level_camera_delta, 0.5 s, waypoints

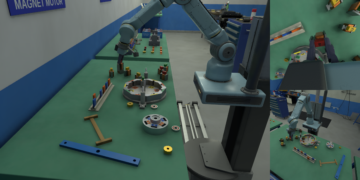R -90 362 1160, -27 96 8, 31 0 95, 23. Base. Camera 498, 0 43 90, 100 -1 0

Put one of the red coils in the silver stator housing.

R588500332500498500477
